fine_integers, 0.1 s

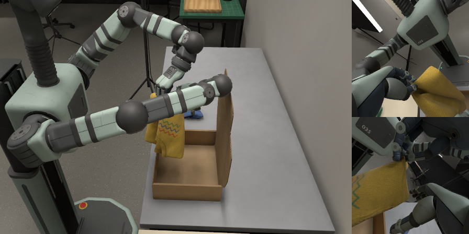R 490 71 1071, -21 20 -96, -67 69 29, 80, tips 13 -7 104, 18 86 105, 3 85 105, -11 86 102. L 427 12 1132, -1 0 -100, 77 64 -1, 0, tips 17 -41 101, 24 -50 106, 4 -45 104, -11 -41 102. Base. Camera 505 -791 1702, -4 78 -63, 100 5 0
48958,7102,107104,11300,-27768,-4077,7999,1280,-717,10415,1751,8583,10534,305,8500,10550,-1068,8621,10210,42713,1239,113245,-13258,-28378,96,0,1717,-4093,10135,2356,-5006,10606,378,-4478,10400,-1065,-4140,10240,0,0,0

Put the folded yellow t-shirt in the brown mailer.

48282,6338,107144,11412,-27697,-4065,7945,1288,-707,10419,1743,8591,10544,310,8521,10548,-1058,8569,10198,42717,1254,113257,-13261,-28371,83,0,1641,-5983,9024,1663,-3079,9747,400,-3920,10095,-1065,-4134,10241,5,9,0
